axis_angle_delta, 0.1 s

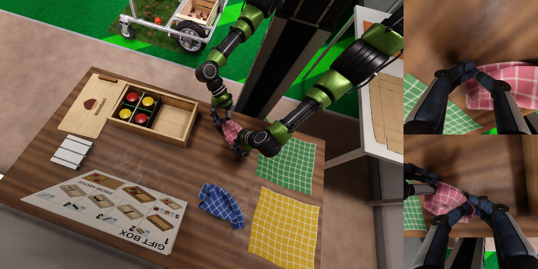R 355 -187 87, 28 19 -94, -9 -97 -22, 0, tips 0 -5 146, 12 4 147, -12 7 147. L 431 -62 19, 6 -2 -100, -72 -69 -3, 0, tips 0 4 145, 12 -1 147, -12 -6 146. Base. Camera 777 -179 813, -41 -8 -91, -34 94 7

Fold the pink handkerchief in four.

right position: 0.0 0.0 0.0; thumb: 0.0 1.7 -0.9; index: 0.0 -1.5 -0.7; middle: 0.0 -1.3 -0.6
left position: 0.0 0.1 1.0; thumb: 0.0 -1.4 -0.7; index: 0.0 1.2 -0.6; middle: 0.0 1.1 -0.5
base: 0.0 0.0 0.0
